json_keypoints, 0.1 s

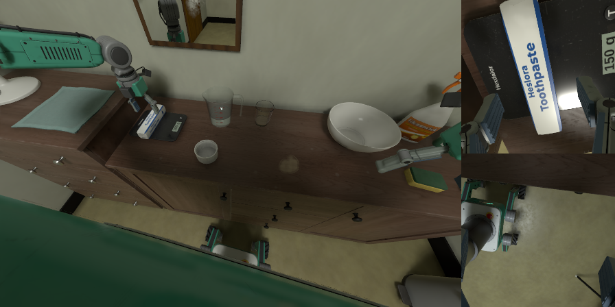R 329 -300 254, 0 0 -100, -1 -100 0, 116. L 523 482 99, 1 0 -100, 7 -100 0, 75. Base. Head 14 55. Camera 112 19 525, 55 14 -83, 24 -97 0
{"right": {"points": [328.9, -299.9, 373.6, 329.6, -232.2, 253.4, 328.7, -368.2, 253.8]}, "left": {"points": [522.2, 482.8, 218.5, 526.6, 435.0, 98.7, 519.7, 529.7, 98.3]}, "base": [0.0, 0.0, 0.000], "head": [0.247, 0.968]}

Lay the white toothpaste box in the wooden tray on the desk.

{"right": {"points": [329.1, -300.1, 373.5, 329.8, -232.3, 253.4, 328.9, -368.2, 253.6]}, "left": {"points": [522.0, 484.4, 210.5, 526.5, 436.6, 90.7, 519.5, 531.4, 90.3]}, "base": [0.0, -0.1, 0.000]}
